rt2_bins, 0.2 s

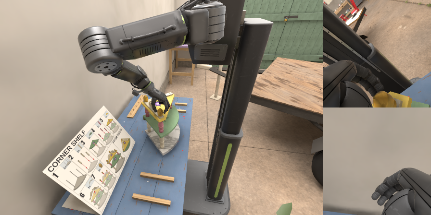R 421 -380 471, 14 52 -85, 96 -26 0, 30, tips 13 18 104, 17 61 105, 3 60 105, -10 61 102, -24 62 92. L 249 123 287, 0 0 -100, 100 8 0, 31, tips 12 -17 105, 20 -61 105, 5 -61 106, -8 -33 54, -18 -33 47. Base. Camera 87 742 729, 20 -81 -55, -98 -21 -4

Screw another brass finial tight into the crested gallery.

0 128 128 128 128 128 128 157 128 128 128 128 128 128 128 128 128 128 128 128 128 128 128 128 128 128 129 128 206 156 128 128 128 128 128 128 128 128 128 128 128 128 128 128 130 128 128 128
